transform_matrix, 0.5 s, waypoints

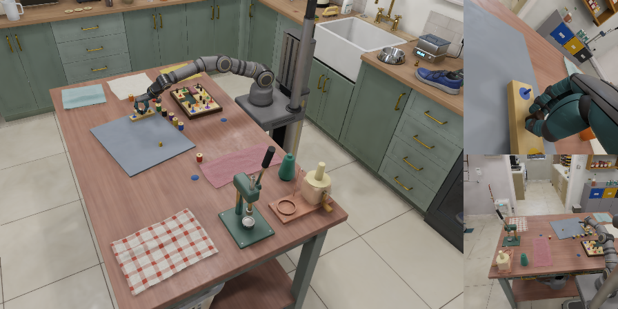R 723 -101 44, 10 -7 -99, 84 -53 12, 7, tips 13 29 104, 19 48 105, 5 50 105. Base. Camera 1108 1440 1084, -39 -65 -65, -87 49 4
matrix: 0.535 0.839 0.099 0.723 0.845 -0.530 -0.066 -0.101 -0.003 0.119 -0.993 0.044; gripper: 0.007; thumb: 0.013 0.029 0.104; index: 0.019 0.048 0.105; middle: 0.005 0.050 0.105
base: 0.000 0.000 0.000

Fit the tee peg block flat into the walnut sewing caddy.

matrix: 0.542 0.835 0.099 0.723 0.840 -0.538 -0.066 -0.101 -0.002 0.120 -0.993 0.052; gripper: 0.000; thumb: 0.013 0.038 0.101; index: 0.019 0.044 0.103; middle: 0.005 0.045 0.103
